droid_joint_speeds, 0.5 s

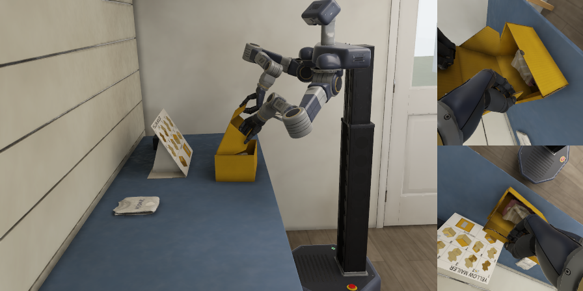R joints 15 109 -91 118 -103 93 111, 421 -58 317, 92 -14 -37, -36 3 -93, 0, tips 15 40 123, 18 53 123, 3 54 124, -13 53 121, -27 53 108. L joints 52 69 -104 128 -151 65 172, 418 97 188, 59 28 -76, -22 96 19, 0, tips 16 -40 123, 21 -55 125, 4 -56 125, -12 -55 122, -27 -54 109. Torso joints 636. Base. Camera 497 1955 728, 2 -96 -29, -100 -1 -4

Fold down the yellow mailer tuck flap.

[-0.21, -0.01, -0.29, 0.16, -0.38, 0.08, 0.40, 1.00, -0.001, 0.002, -0.001, 0.000, 0.000, 0.000, -0.001, 0.001, 0.003, 0.000, 0.000, 0.000, 0.000, 0.000, 0.000, 0.00, 0.00, 0.00, 0.00, 0.00, 0.00, 0.00, 1.00, 0.000, 0.000, 0.000, 0.000, 0.000, 0.000, 0.000, 0.000, 0.000, 0.000, 0.000, 0.000, 0.000, 0.000, 0.000, 0.000, 0.000, 0.000, 0.000]
